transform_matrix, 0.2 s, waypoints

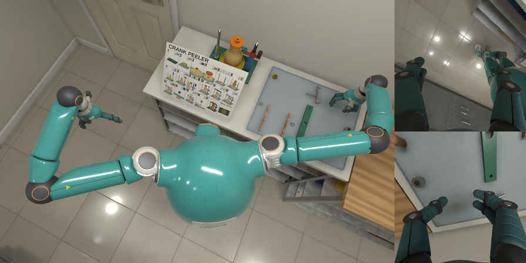R 263 -703 120, 1 1 -100, 67 74 1, 48, tips 0 -33 145, 12 32 147, -12 32 147. L 232 430 277, 0 0 -100, 0 -100 0, 126, tips 0 75 145, 12 -74 147, -12 -74 147. Base. Camera -115 61 1131, 30 -3 -95, -10 -100 0
right matrix: -0.742 0.670 0.014 0.263 0.670 0.742 0.006 -0.703 -0.006 0.014 -1.000 0.120; gripper: 0.048; thumb: 0.000 -0.033 0.145; index: 0.012 0.032 0.147; middle: -0.012 0.032 0.147
left matrix: 1.000 0.000 -0.002 0.232 0.000 -1.000 -0.001 0.430 -0.002 0.001 -1.000 0.277; gripper: 0.126; thumb: 0.000 0.075 0.145; index: 0.012 -0.074 0.147; middle: -0.012 -0.074 0.147
base: 0.000 0.000 0.000

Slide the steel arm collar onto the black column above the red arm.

right matrix: -0.625 0.780 0.016 0.243 0.780 0.625 0.004 -0.721 -0.007 0.014 -1.000 0.111; gripper: 0.047; thumb: 0.000 -0.034 0.146; middle: -0.012 0.031 0.147
